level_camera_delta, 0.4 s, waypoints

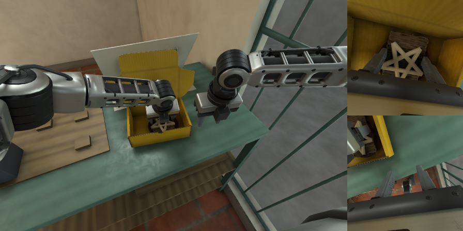R 112 376 309, -3 99 16, 98 0 20, 50. L -48 478 403, -8 94 34, 98 1 22, 78. Base. Head -12 49. Camera 1330, 0 75 66, 100 0 0

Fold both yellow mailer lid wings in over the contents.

R497467540500461501500 L483413496499512501472 B500500500
